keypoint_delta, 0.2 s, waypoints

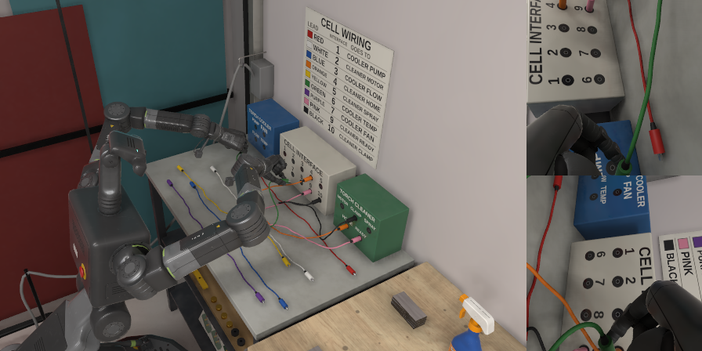R 68 1086 1475, 68 73 8, 6 -16 98, 2, tips 15 34 124, 16 58 126, 7 45 63, -10 43 56, -22 42 51. L -85 1140 1748, 33 71 62, -88 0 47, 2, tips 16 -34 124, 19 -58 126, 6 -45 63, -10 -43 56, -22 -42 51. Base. Camera 1215, 0 59 81, 100 0 0

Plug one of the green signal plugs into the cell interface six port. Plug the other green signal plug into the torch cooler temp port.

R479509541500497533494498523t504525490i505476489m500500500r500500500l500500500 L500505518526500488516500487t501487496i499514495m500500500r500501500l501501500 B500500500
